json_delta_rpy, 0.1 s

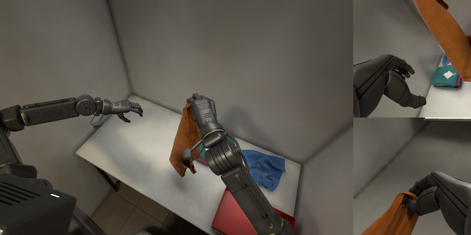R 531 22 634, 52 63 -58, 37 44 82, 0, tips 14 38 102, 19 50 106, 3 48 105, -11 42 102, -23 44 92. L 495 282 425, 33 -27 -91, -70 57 -42, 52, tips 12 -7 105, 18 -72 105, 3 -72 105, -11 -72 102, -23 -71 93. Base. Camera 184 -170 1069, 51 36 -78, 57 -82 -1

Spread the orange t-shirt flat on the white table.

{"left": {"grip": 0.65}}
